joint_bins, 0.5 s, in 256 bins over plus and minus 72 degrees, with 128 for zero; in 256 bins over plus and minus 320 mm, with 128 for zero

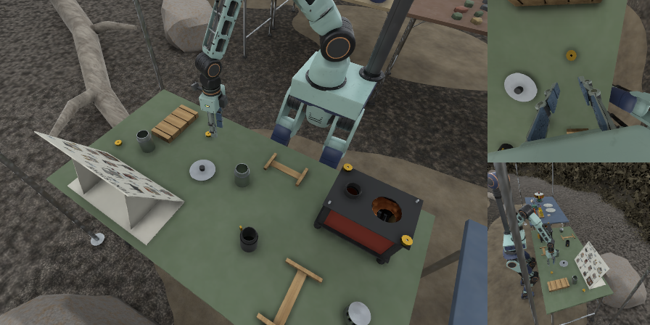R joints 64 40 22 117 -29 28 56, 327 -300 90, 0 2 -100, -97 -23 0, 48. Torso joints 356. Base. Camera 905 207 866, -50 -33 -80, -54 84 0

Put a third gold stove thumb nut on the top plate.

135 137 127 115 129 133 116 88 128 128 128 128
